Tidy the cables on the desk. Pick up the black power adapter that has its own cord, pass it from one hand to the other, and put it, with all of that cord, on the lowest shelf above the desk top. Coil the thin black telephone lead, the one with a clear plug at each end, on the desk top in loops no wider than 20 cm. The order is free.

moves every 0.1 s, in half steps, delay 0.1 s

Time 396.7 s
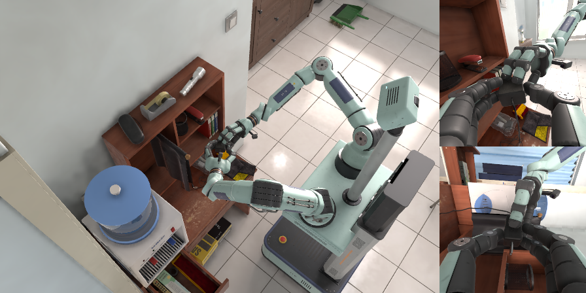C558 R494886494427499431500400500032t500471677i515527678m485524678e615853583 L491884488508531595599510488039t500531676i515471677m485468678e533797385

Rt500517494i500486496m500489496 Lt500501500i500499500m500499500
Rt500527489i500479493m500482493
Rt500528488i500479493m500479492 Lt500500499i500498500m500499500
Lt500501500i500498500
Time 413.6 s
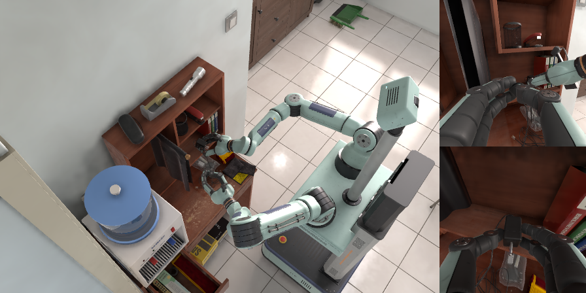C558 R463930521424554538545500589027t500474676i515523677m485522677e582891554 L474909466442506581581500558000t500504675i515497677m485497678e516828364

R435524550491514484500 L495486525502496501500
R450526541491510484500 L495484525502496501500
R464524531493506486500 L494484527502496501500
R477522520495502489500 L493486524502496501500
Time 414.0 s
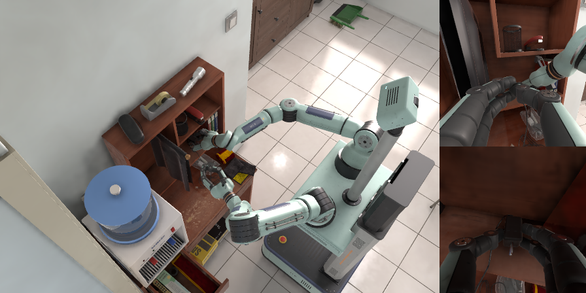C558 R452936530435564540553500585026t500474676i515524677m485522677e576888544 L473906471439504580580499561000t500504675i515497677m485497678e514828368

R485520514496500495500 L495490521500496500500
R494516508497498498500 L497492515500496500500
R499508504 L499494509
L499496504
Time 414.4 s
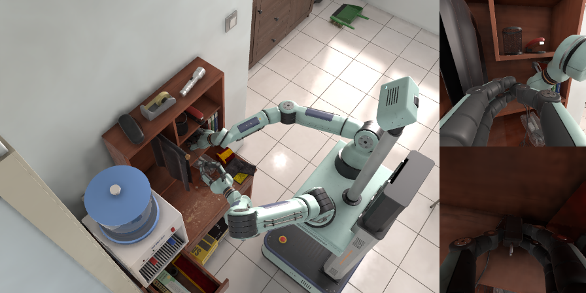C558 R450939532437567539552500585026t500474676i515524677m485522677e575888543 L472904475438504578578499562000t500504675i515497677m485497678e513828371

R500504500
hold
R500504500
hold
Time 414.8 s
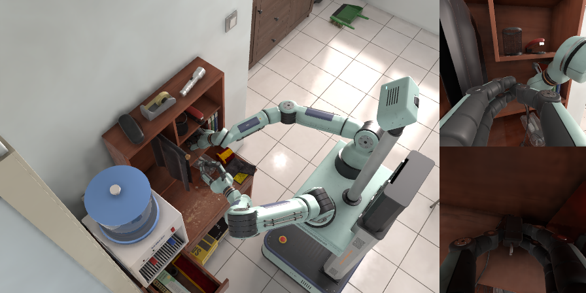C558 R450939532436567539552500585026t500474676i515524677m485522677e575888543 L472904475438504578578499563000t500504675i515497677m485497678e513827371

hold
hold
hold
hold
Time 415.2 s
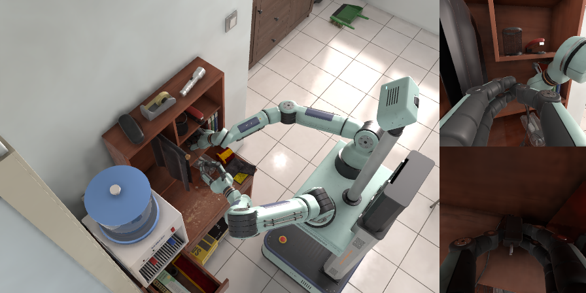C558 R450939532436567539552500585026t500474676i515524677m485522677e575888543 L472904475438504578578499563000t500504675i515497677m485497678e513827371

hold
hold
hold
hold
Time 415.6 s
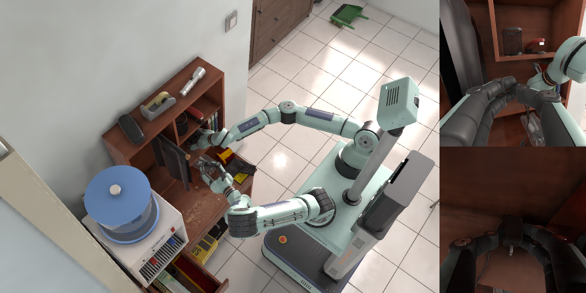C558 R450939532436567539552500585026t500474676i515524677m485522677e575888543 L472904475438504578578499563000t500504675i515497677m485497678e513827371

hold
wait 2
Rt500526489i500481493m500481493
Rt500515494i500490497m500491496
Rt500499499i500504500m500505500
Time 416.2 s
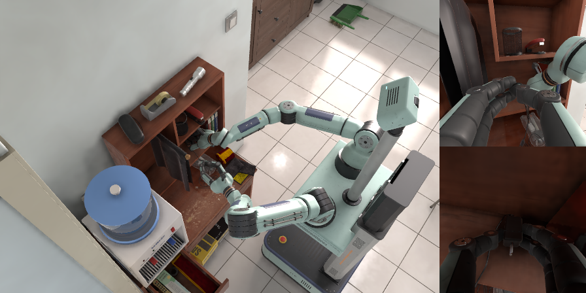C558 R450939532436567539552500585027t500474676i515524677m485523677e575888543 L472904475438504578578499563000t500504675i515497677m485497678e513827371

Rt500490501i500510501m500512501
R499504502t500489501i500511501m500512501
Rt500490501i500509501m500510501
Rt500496500i500504500m500504500
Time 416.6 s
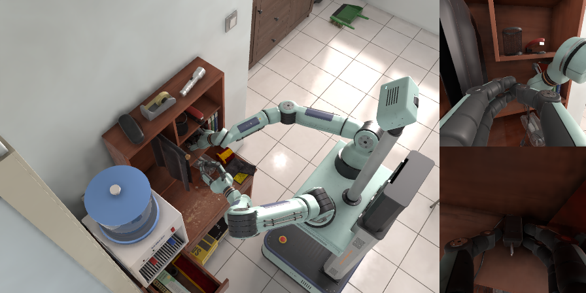C558 R450940532437567538552500585047t500464677i515534678m485534678e575889542 L472904475438504578578499563000t500504675i515497677m485497678e513827371

Rt500499500i500501500m500501500
Rt500501500
R503498499m500499500
R505498496
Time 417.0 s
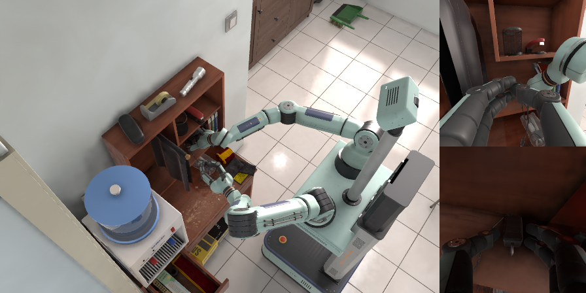C558 R450939532437567538552500585049t500463677i515535678m485535678e575889543 L472904475438504578578499563000t500504675i515497677m485497678e513827371

R513494492
R522490486e505506511
R535486477
R546484468
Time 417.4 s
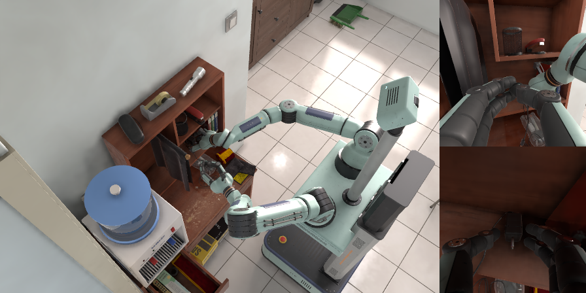C558 R455938529436567538552501585048t500464677i515535678m485534678e577889546 L472904475438504578578499562000t500504675i515497677m485497678e513827371

R559478463
R570476458e514498526
R576474455e513498523
R581472458501500498500e517490528
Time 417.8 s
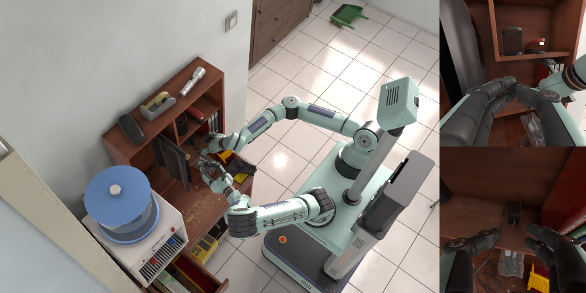C558 R469933520436567538552501586048t500464677i515535678m485534678e581889552 L472904475438504578578499562000t500504675i515497677m485497678e513827371

R586472469501498498500e521488533
R588474487501494496500e530488545
R588474509497490493500e545486559
R590476527497486493500e560484572
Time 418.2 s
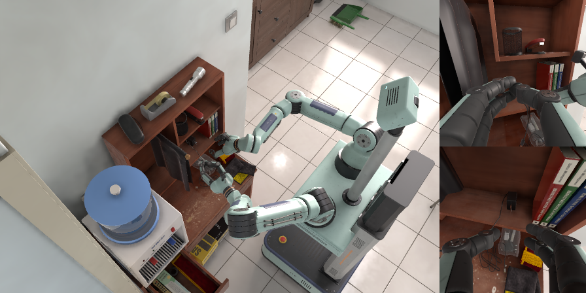C558 R487927517435568535548500588048t500464677i515535678m485534678e588886562 L472904475438504578578499562000t500504675i515497677m485497678e513827371

R589478543498484492500e577486583
R589478553497482491500e588488584
R588478555497480491500e596492579
R583478552498480492500e597494571
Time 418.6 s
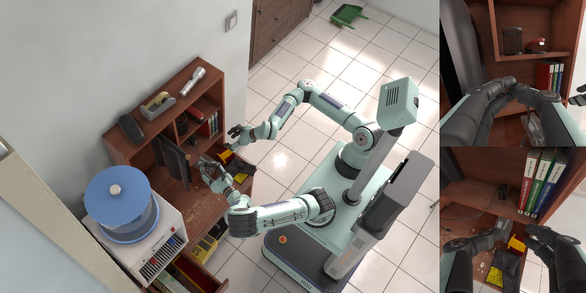C558 R506922526434571525535500594048t500464677i515535678m485534678e606884579 L472904475438504578578499562000t500504675i515497677m485497678e513827371

R572482547497484493500e585496553
R557486536497488493500e571496541
R539490524499492494500e546498524
R522494515499494497500e530496516
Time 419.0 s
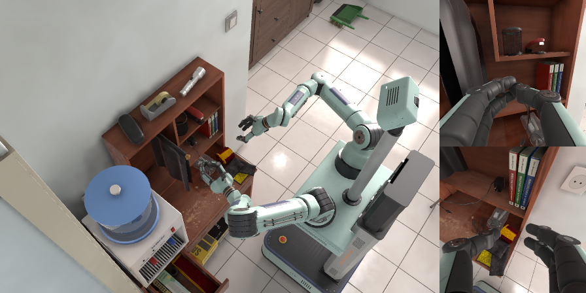C558 R519919534435574518526500597048t500464677i515535678m485534678e621884588 L472904475438504578578499562000t500504675i515497677m485497678e513827371

R508498506e511496505
R503500502
hold
hold
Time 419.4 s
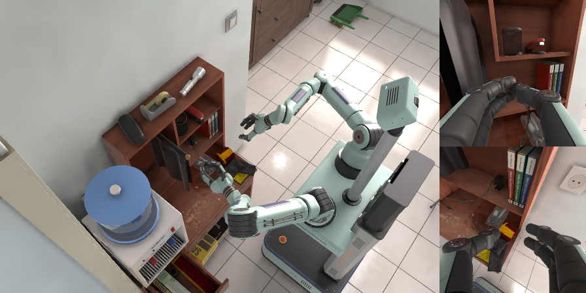C558 R520919534435574517525500597048t500464677i515535678m485534678e623884589 L472904475438504578578499563000t500504675i515497677m485497678e513827371

L497502508499498504500
L495506518497494508500
L491512535495488511500
L489516545493484514500e456558536
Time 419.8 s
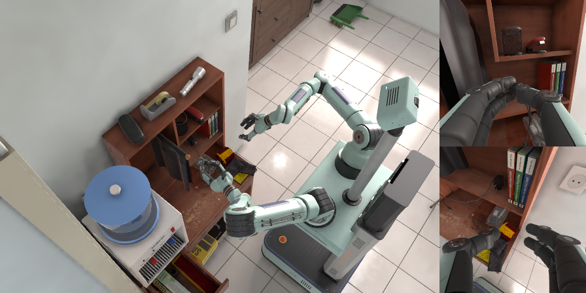C558 R520919534435574517525500597048t500464677i515535678m485534678e622884589 L470905479434502575575505566000t500504675i515497677m485497678e509832374

L490516539493486514500e462556532
L491512528495490511500
L494508523496492509500
L496508524496492509500
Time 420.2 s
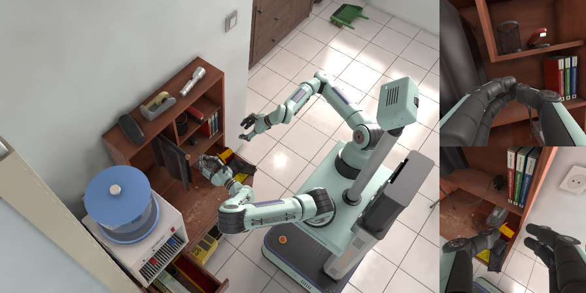C558 R520919534435574517525500597048t500464677i515535678m485534678e622884589 L468908485428499569569514571000t500504675i515497677m485497678e502842381

L495510525497492508500e479510556
L493510524497492508500e483482590
L493508529497492508500e488472610
L489508531499492509500e494476616
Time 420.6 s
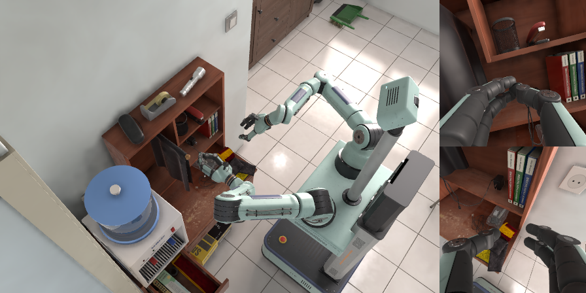C558 R520919535435574517525500597048t500464677i515535678m485534678e622884589 L467910491425496565564520575000t500504675i515497677m485497678e499841397

L488508533500492507500e499482615
L486508534500492507500e504488609
L481506543507494504500e507498601
L470504555516498501500e508508595
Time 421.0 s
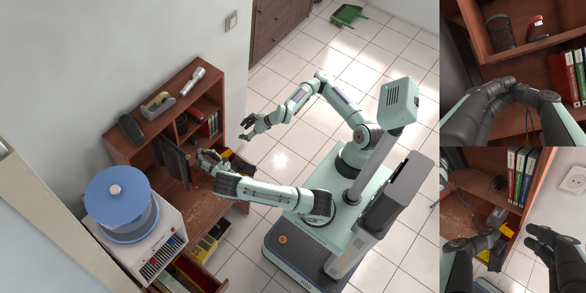C558 R520919534435574517525500597048t500464677i515535678m485534678e622884589 L463911498422490562559522578000t500504675i515497677m485497678e499838420

L463502565524502497500e502522572
L461498565532506492500
L459498564536510490500
L457498563536512490500
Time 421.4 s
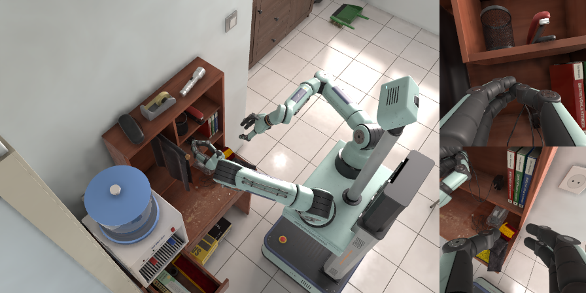C558 R520919534435574517525500597048t500464677i515535678m485534678e622884589 L455911512424480562563502578000t500504675i515497677m485497678e498845431

L461494565534512489500
L462490566534510489500
L467484570536508490500
L472476573536504490500
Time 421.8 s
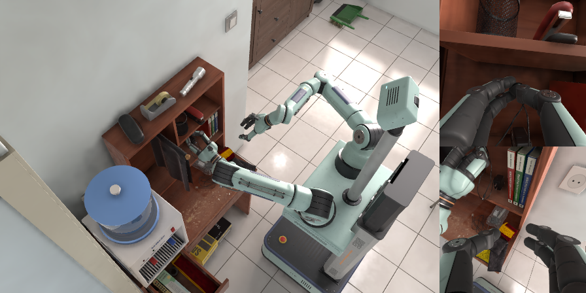C558 R520919534435574517525500597048t500464677i515535678m485534678e622884589 L447909527427469561568479570000t500504675i515497677m485497678e497855437

L482474570531498487500
L491478559527496482500
L498492539521496476500e500520510
L502510518513498470500e493518488
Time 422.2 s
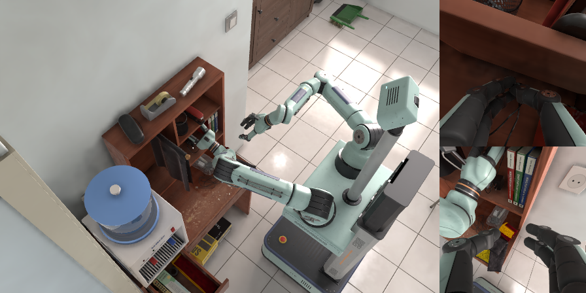C558 R520919535435574517525500597048t500464677i515535678m485534678e622884589 L445905539422467552562456565000t500504675i515497677m485497678e498861444

L503526499506500466500
L503534488503500463500
L497538479500502464500
L486540467497502464500
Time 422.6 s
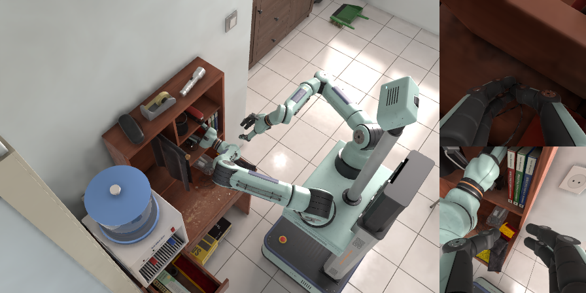C558 R520919535435574517525500597048t500464677i515535678m485534678e622884589 L445912537415486551549440564000t500504675i515497677m485497678e496861437

L471540454492502466500
L459542443488504468500e489476420
L450540435484504470500e492474415
L444542426481504470500e497470418
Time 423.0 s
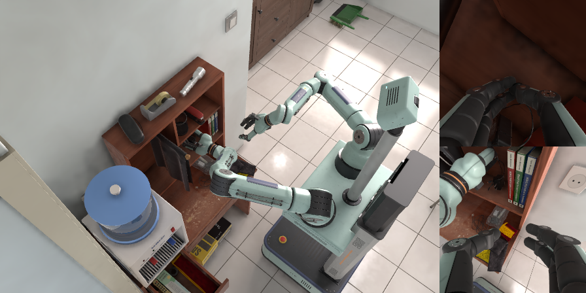C558 R520919534435574517525500597048t500464677i515535678m485534678e623884589 L436922526416510553535435568000t500504675i515497677m485497678e494856422

L448536431482504473500e504460437
L454532440484504477500e509452462
L470530463488504482500e517438511
L486524481492504487500e523432555
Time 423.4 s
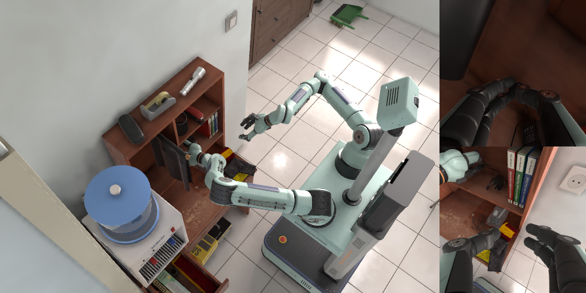C558 R520919534435574517525500597048t500464677i515535678m485534678e622884589 L427930513420529553526438574000t500504675i515497677m485497678e496847415

L490508486e532426577
L487494487497498498500e529442561
L491492492e516470530
Le506490509
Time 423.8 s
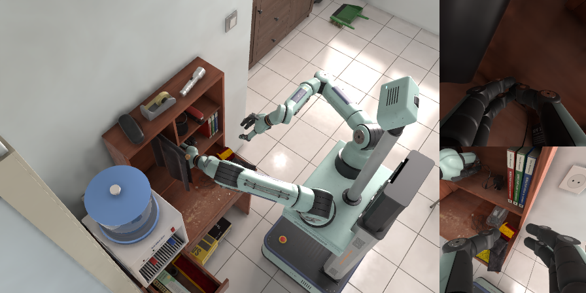C558 R520919535435574517525500597048t500464677i515535678m485534678e622884589 L425930511421533553525439575000t500504675i515497677m485497678e501836426

hold
hold
hold
L500500500
hold
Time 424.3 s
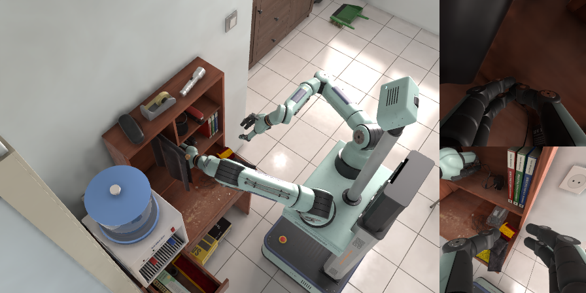C558 R520919534435574517525500597048t500464677i515535678m485534678e622884589 L425930511421533552525439575000t500504675i515497677m485497678e501836427

L499500502
hold
hold
L503502502
L508506510499500497500e515484542
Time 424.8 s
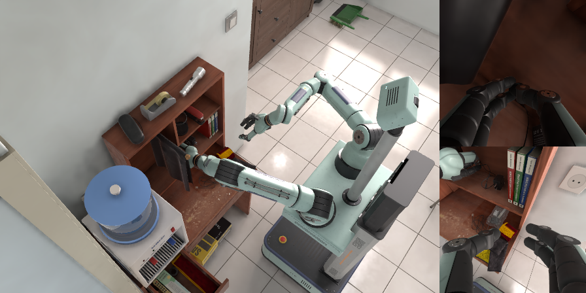C558 R520919534435574517525500597048t500464677i515535678m485534678e622884589 L425931512421533552525439575000t500504675i515497677m485497678e501836427

L512510515497500498500e533468580
L513510521497502498500e543470601
L512510518497500498500e549476606
L509504516e555482605
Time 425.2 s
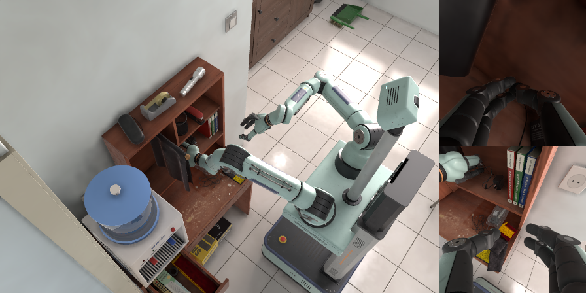C558 R520919535435574517525500597048t500464677i515535678m485534678e623884589 L427933515423535553525440576000t500504675i515497677m485498678e509831446

L509506516496498499500e557490601
L510504517496500499500e562496598
L510506517496500499500e563504596
L511504519496498499500e565512593
